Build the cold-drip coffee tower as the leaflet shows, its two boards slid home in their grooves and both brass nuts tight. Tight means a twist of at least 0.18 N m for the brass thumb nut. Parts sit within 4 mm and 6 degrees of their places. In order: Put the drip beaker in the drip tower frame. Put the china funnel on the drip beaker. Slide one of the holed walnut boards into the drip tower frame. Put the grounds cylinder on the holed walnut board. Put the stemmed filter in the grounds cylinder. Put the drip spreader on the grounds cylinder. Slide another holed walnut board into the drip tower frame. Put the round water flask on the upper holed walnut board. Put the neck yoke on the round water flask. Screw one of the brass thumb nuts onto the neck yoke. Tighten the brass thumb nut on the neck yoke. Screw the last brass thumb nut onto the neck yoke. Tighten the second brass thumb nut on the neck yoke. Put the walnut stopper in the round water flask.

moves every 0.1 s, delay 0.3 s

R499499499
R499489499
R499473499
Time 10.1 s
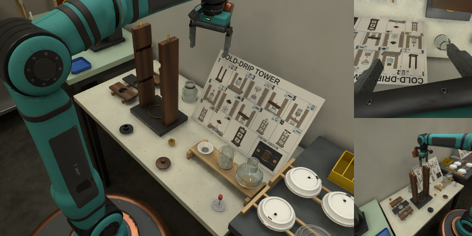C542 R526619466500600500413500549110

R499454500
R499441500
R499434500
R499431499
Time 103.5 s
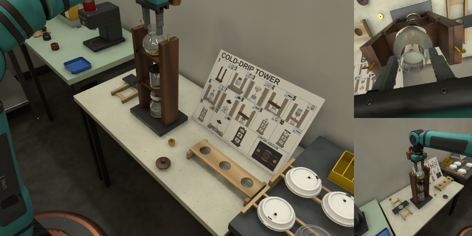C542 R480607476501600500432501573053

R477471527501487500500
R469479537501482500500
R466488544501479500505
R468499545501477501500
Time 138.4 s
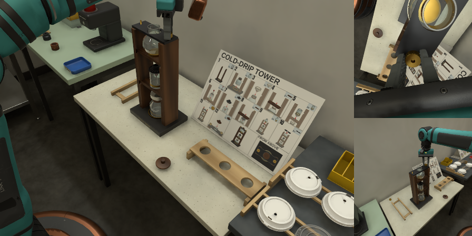C542 R493605463499600500524500597025

R499498499499568500500
R499498499499567500500
R499498499500567500500
R499498499500564500500
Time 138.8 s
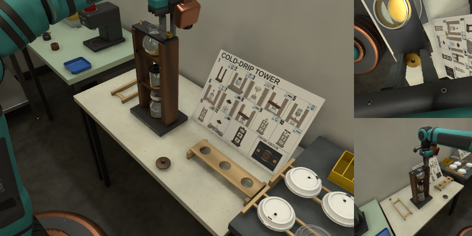C542 R493605463500600500588500548025

R499498499500545500500
hold
hold
R499497499500501500500
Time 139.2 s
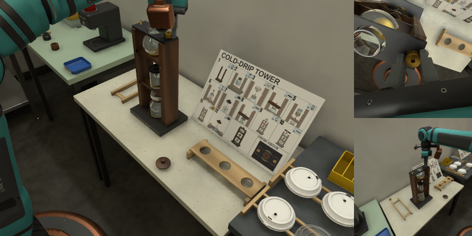C542 R493605463500600500595500468025

hold
R499497499500496500510
R499497499500477500500
R499498500500455500500
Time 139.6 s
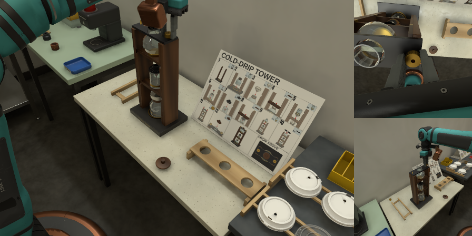C542 R493605463500600500587500450025

R499500500500440500500
R499500500500434500500
R498499499500433500500
R499499499500432500500
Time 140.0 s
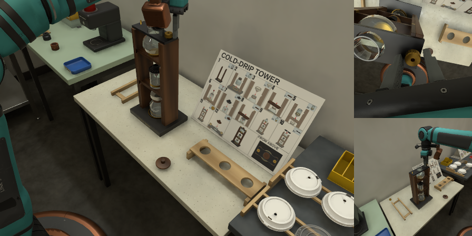C542 R493605463500600500596500472035

R499499500500433500500
R499499500500433500500
R499499500501433500500
R498498499501432500500
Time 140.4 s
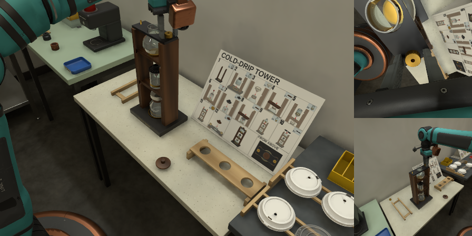C542 R493605463499600500586501551035

R499498499501433500500
R499498499500433500500
R499499499500433500500
R499499499501432500500
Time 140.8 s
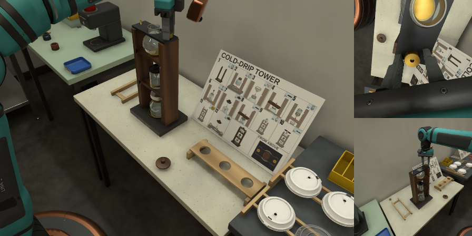C542 R493605463499600500520500598035

R499499499501432500500
R499499499501433500500
R499499500500433500500
R499499499500433500500
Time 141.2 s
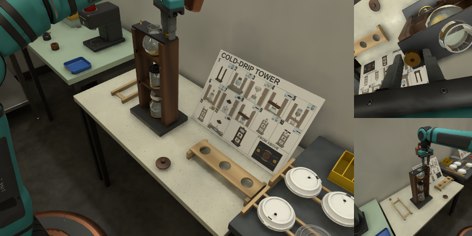C542 R493605463500600499441500581035

R499499499500433500500
R499499499500433501500
R499498500500433501500
R499498500500433501500
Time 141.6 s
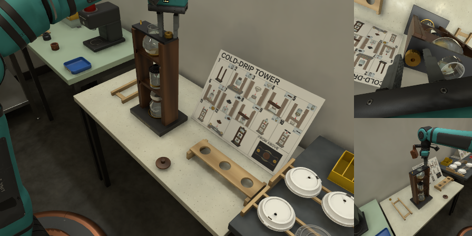C542 R493605463500600500401500512035

R499499499500433500500
R499499499500432500500
R499499499500432500500
R499499500500433501500
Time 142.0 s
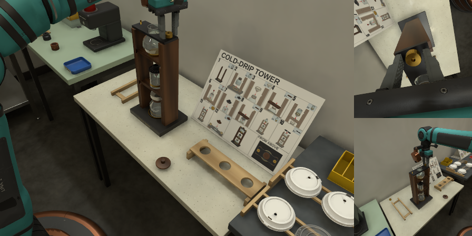C542 R493605463500600500424500435035

R499499500500433501500
R499499500500437500500
R499498499500456500500
R498498499500478500500
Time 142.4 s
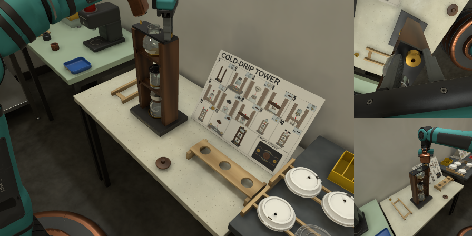C542 R493605463500600500497500400035

R499499499500493500500
hold
R499499499
R499498499500504500485
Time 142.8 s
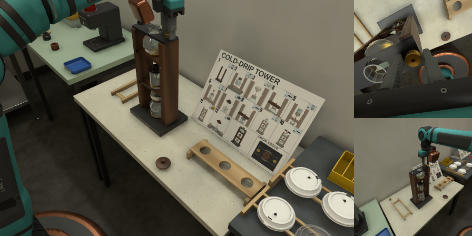C542 R493605463500600500553500415035

R499498499500523500500
R499499500500545500500
R499499500500561500500
R499499500500567500500
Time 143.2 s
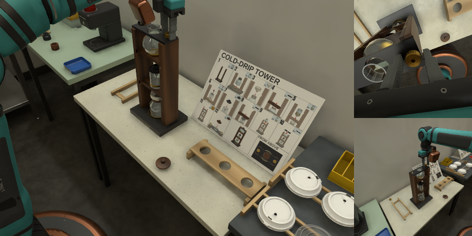C542 R493605463500600500554500416028

R499499500500568500494
R499499500500567500500
R499499500499567500500
R499499500499567500500
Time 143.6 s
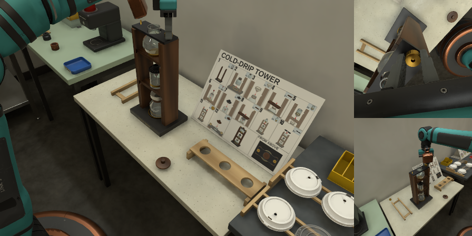C542 R493605463500600500493500400025

R499499500499568500500
R499499500500567499500
R499499500500567499500
R499499500500567499500
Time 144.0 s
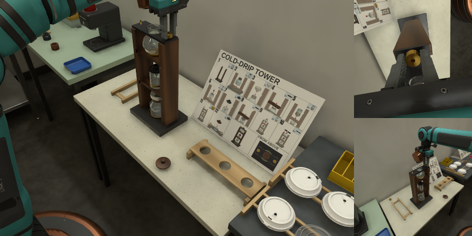C542 R493605463499600500422499438025

R499499500500568499500
R499499500500568499500
R499499500500567499500
R499499500499567499500
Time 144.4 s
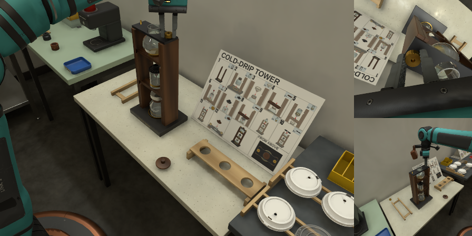C542 R493605463499600500401499516025

R499499500499567499500
R499499500499567499500
R499499500499567499500
R499499500499568500500
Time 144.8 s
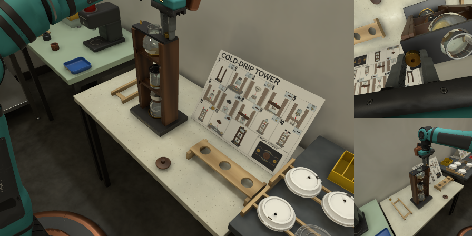C542 R493605463499600500445499583025

R499499500499568500500
R499499500499567500500
R499499500499567500500
R499499500499567500500
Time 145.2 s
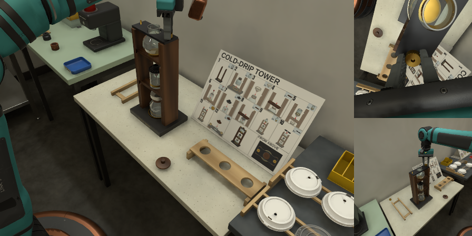C542 R493605463500600500524500597025

R499499500499568500500
R499499500499567500500
R499499499500567500500
R499499499500563500500
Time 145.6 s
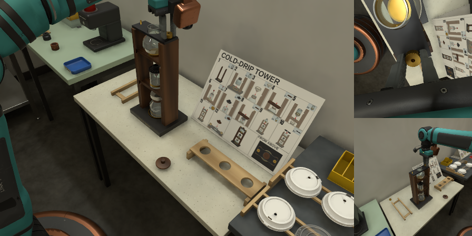C542 R493605463500600500588500548025

R499499499500545500500
hold
R499499500500507500500
hold
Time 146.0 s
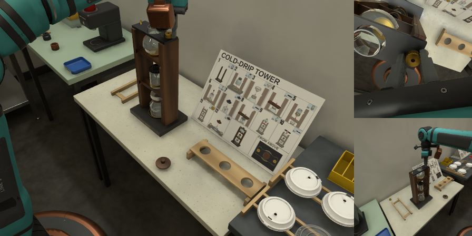C542 R493605463500600500595500469025

hold
R499499500500477500510
R499499500500455500500
R499499499500438500500
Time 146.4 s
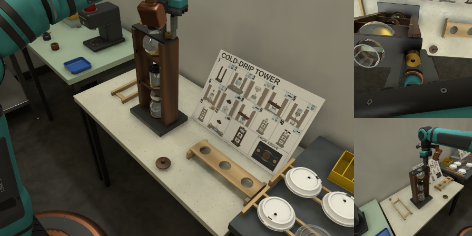C542 R493605463500600500587500450025

R499498499500435500500
R498498499500434500500
R499499499500434500500
R499499499500434500500
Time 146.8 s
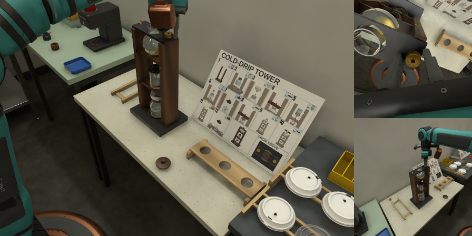C542 R493606463500600500600500491035

R499499499501434500500
R499498500501434500500
R499499499501434500500
R499499499500434500500
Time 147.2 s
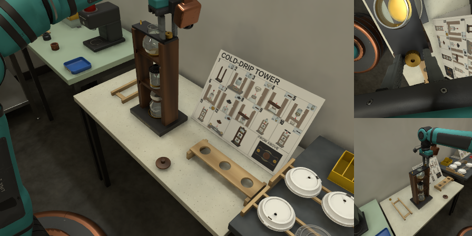C542 R493605463500600499575501566035

R498499499500434500500
R498498500500435500500
R499498500501435500500
R499499499501434500500
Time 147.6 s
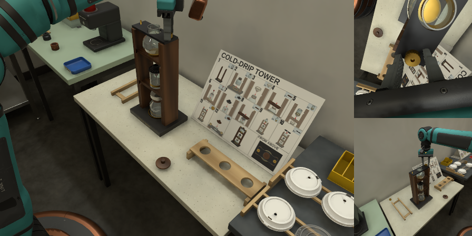C542 R493606463499600500504500600035

R499499499501434500500
R499499499500434500500
R499499499500434500500
R499499499500434500500
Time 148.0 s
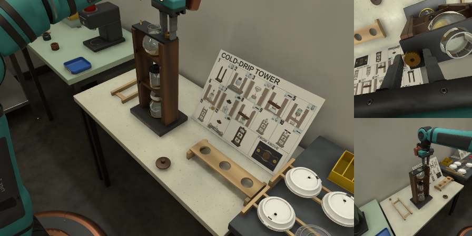C542 R493605463500600500430500572035

R499499499500434501500
R499498500500434501500
R499499500500434501500
R499499500500434500500
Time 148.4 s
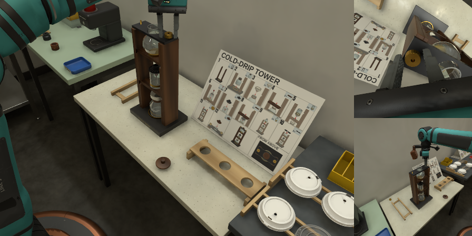C542 R493606463500600500400500499035

R499499499500438500500
R499498499500457500500
hold
R499499499500494500500
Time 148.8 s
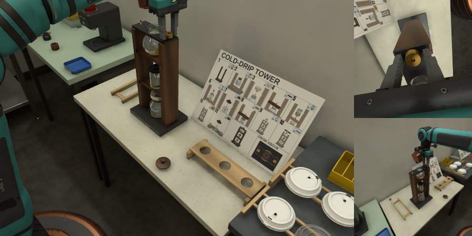C542 R493606463500600500432500426035

hold
hold
R499498500500522500485
R499498500500543500500
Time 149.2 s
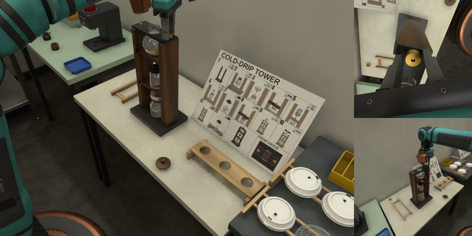C542 R493605463500600500465500406035

R499499500500559500500
R499499500500563500500
R499499500500563500500
R499499500500563500494
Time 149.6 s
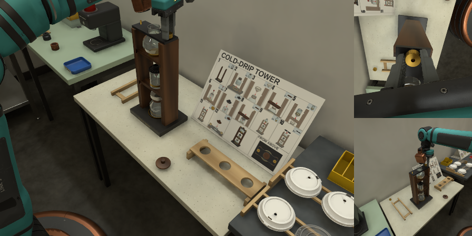C542 R493605463500600500445500416025

R499499500500563499500
R499499499500563499500
R499499499500563499500
R499499500500563499500
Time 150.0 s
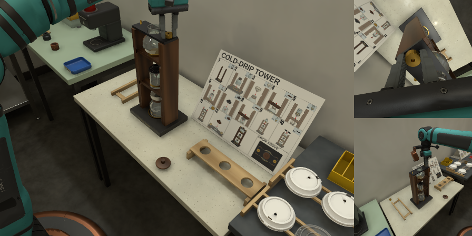C542 R493605463499600500402499478025

R499499500500563499500
R499499500500563499500
R499499500499564499500
R499499500499564500500
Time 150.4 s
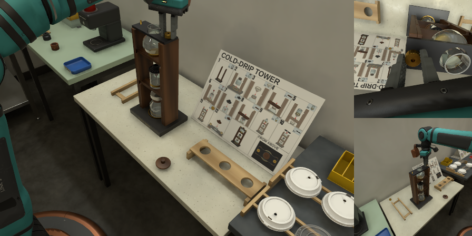C542 R493606463499600500415500553025

R499499500499563500500
R499498500500561500500
R499499499500498500500
hold
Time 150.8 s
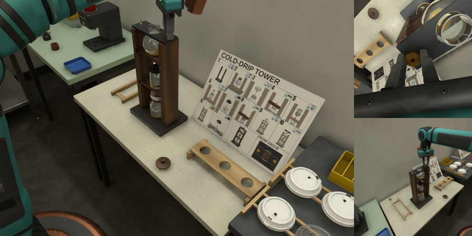C542 R493606463500600500477500597025

hold
hold
hold
R499499500500517500500
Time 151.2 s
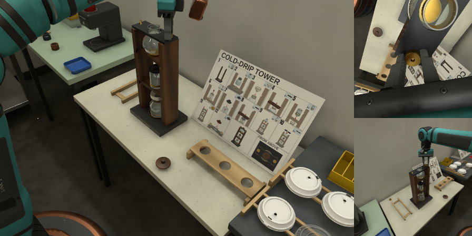C542 R493606463499600500505500600025

R499499500500535500500
R499499500500549500500
R498499500499551499500
R499499500499541499500
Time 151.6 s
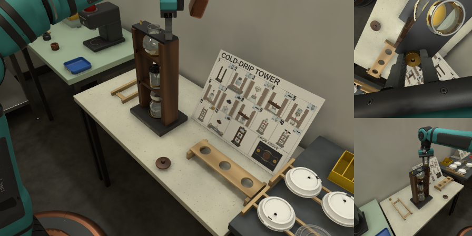C542 R493606463499600500499500600025

R499499500499529500500
R499499500500515500500
hold
hold
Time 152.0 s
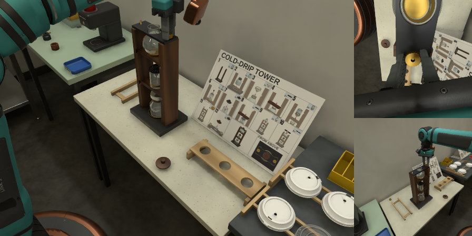C542 R493606463500600500553500585025

hold
R499499500500501500512
hold
hold
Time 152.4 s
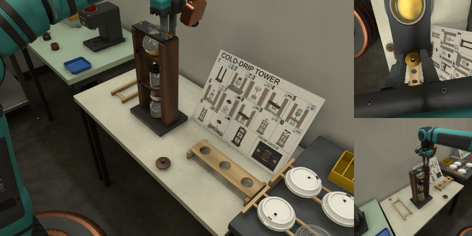C542 R493606463499600500563501578025

hold
hold
hold
R498485501
R497472506500498499500
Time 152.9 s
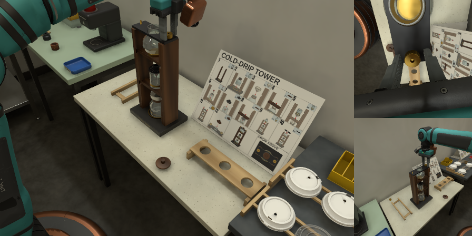C542 R493606463499600500563501577037

R497464520499493496500
R496467536497487493500
R494480552497484490500
R491494561498483489505
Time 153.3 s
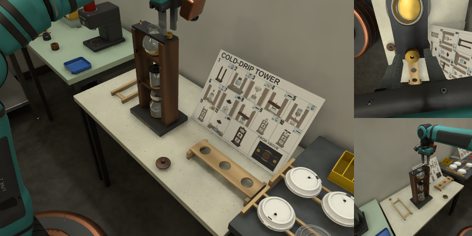C542 R493600464500600500562500578037

R489508563499483489500
R488519561499484489500
R488528559500485489500
R488534556500486490505
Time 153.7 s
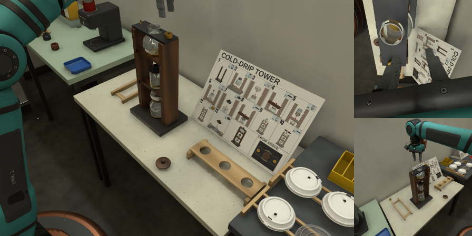C542 R491594482512599498546497588042

R488539553500486490500
R489542551500486490500
R489544549500487490500
R489547547500487491500
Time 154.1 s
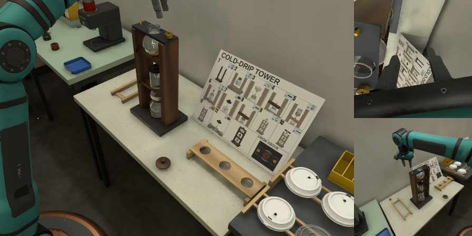C542 R487604503524597500529493595047

R489549545500487491500
R489550543500487491500
R489552541500487490500
R490552539500487490500
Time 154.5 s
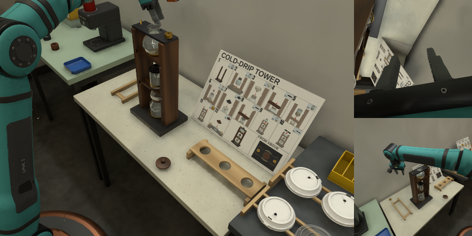C542 R483620520535593504512492599047

R490554537500487490500
R491556535500488490500
R491557533500488490500
R491558532500488490500
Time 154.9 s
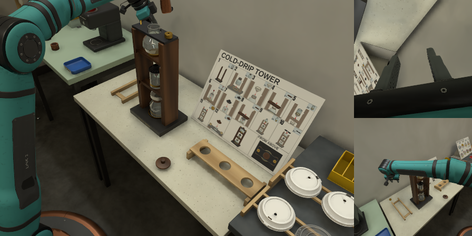C542 R479638535545589509496492600047

R491558530500487490500
R491559528500487490500
R492559526500487489500
R492557525500488489500
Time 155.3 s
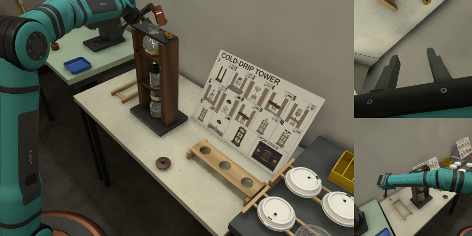C542 R476659547554583516480494598047

R494550521500489490500
R494540517500491493500
R496524509
R498510503501498498500
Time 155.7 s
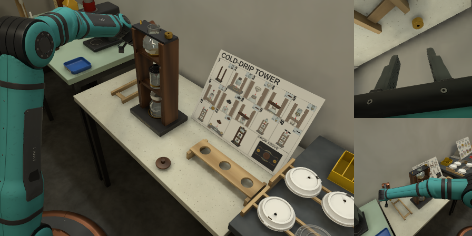C542 R473680557561575524465498594047

hold
R500499499
hold
R502501500
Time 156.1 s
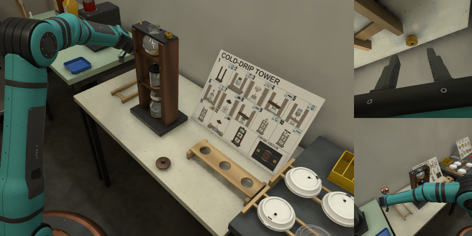C542 R472688560564572528460500591047

R508507502
R515515504500499500500
R520522506
R520523507
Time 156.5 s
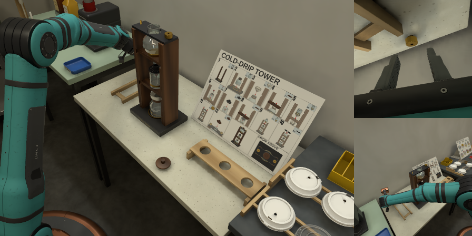C542 R472689560564572528460500591047

R517519506500500501500
R513514504
hold
R503503500
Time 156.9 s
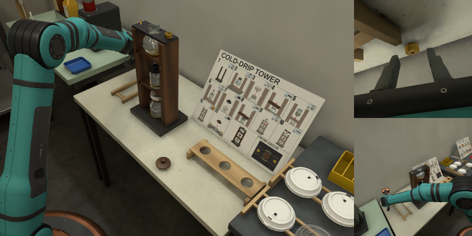C542 R478697563563572529459500591047

hold
hold
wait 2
R501498499
hold
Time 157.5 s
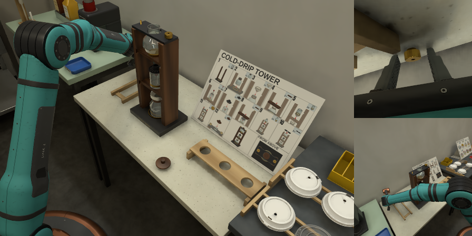C542 R481700564563572528459500591047

hold
R500498499500500500460
R500498499500500500460
R500498499500500500468
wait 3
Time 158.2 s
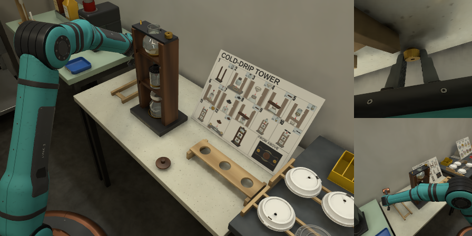C542 R481700564563572528459500591024

R500486497
R500472495
R501454488
R501445482
R501440477500499500500
R500438475
R499439473
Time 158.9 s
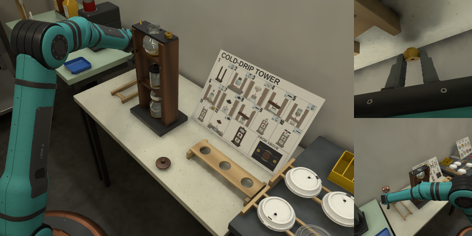C542 R481692563563572528459500591024

R499439472
R498440470
R498441469
R497442467
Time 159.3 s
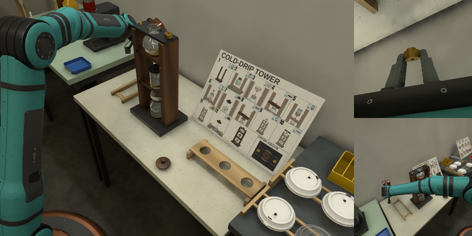C542 R481671554563572529458500591024

R496443465
R495443464
R495444463
R495445462
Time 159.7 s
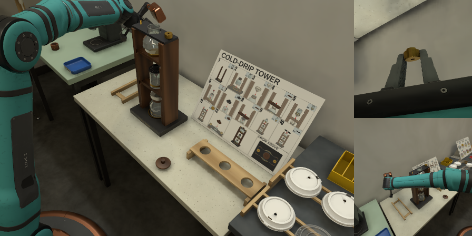C542 R480651544563572529458500591024

R494446461
R493447459
R493448458
R493450457500499500500
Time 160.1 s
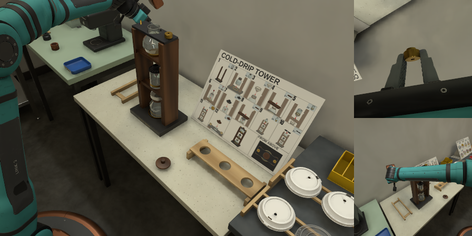C542 R479631531563572529458500591024

R493451456
R492452454
R491455453500499500500
R492463454500498500500
